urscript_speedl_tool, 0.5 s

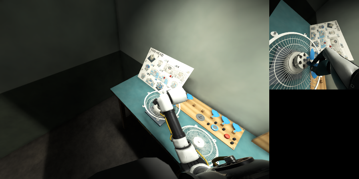R 217 575 444, 27 96 6, -16 -2 99, 0, tips 15 39 124, 17 54 126, 6 44 67, -10 41 60, -21 38 55. Base. Head -15 46. Camera 708, 0 72 69, 100 0 0

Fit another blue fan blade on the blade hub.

speedl(in_tool([-0.001, 0.002, 0.004, 0.00, 0.00, 0.00]), a=5)
rq_move(255)
set_thumb([0.000, 0.000, 0.000])
set_index([0.000, 0.000, 0.000])
set_middle([0.000, 0.000, 0.000])
set_ring([0.000, 0.000, 0.000])
set_little([0.000, 0.000, 0.000])
set_base([0.000, 0.000, 0.000])
set_head([0.00, 0.00])
